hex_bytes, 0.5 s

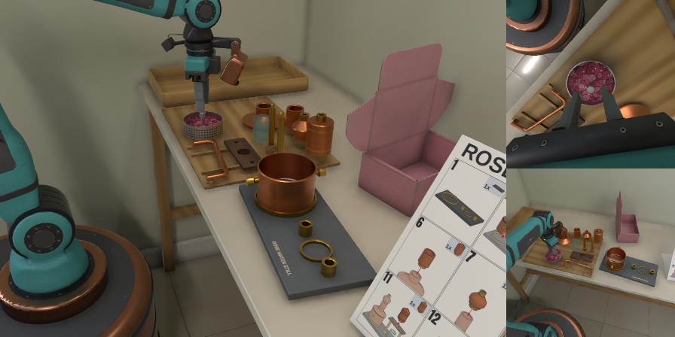R -117 441 1104, 0 100 0, 16 0 99, 34. Camera 531, 1 49 87, 100 -2 0

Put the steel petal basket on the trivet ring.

7FF81496480181F7FFB02
